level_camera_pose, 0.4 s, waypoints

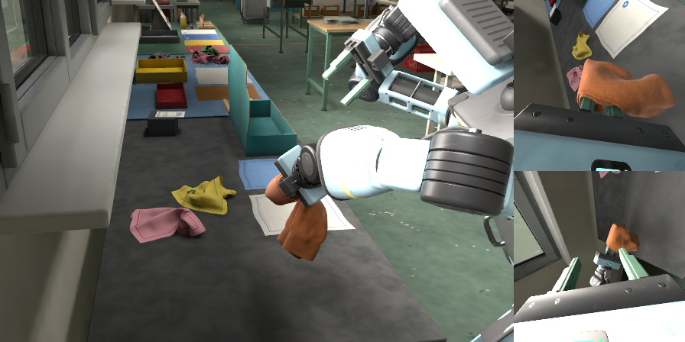R 181 280 1115, -70 64 -32, 59 77 25, 70. L 70 474 1010, -27 62 74, 59 71 -38, 14. Base. Camera 710, 1 40 92, 100 -2 0
R545570529430564468559577525070 L518619503473562574559571462014 B500500500

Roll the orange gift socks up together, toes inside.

L518619502473562574516578440014
